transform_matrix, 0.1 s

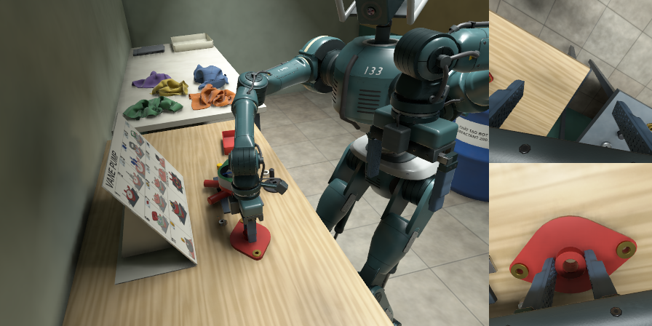R 524 69 23, 0 -1 -100, 28 96 -1, 36. L 406 389 289, 0 0 -100, 0 100 0, 110. Base. Camera 850 689 624, -41 -77 -49, -86 50 -8
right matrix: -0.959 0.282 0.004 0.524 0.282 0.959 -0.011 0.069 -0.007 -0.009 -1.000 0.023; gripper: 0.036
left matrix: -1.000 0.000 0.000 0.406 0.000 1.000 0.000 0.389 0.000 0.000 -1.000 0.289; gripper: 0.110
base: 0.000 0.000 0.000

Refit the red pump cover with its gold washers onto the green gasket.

right matrix: -0.959 0.282 0.005 0.522 0.282 0.959 -0.010 0.063 -0.007 -0.008 -1.000 0.058; gripper: 0.026
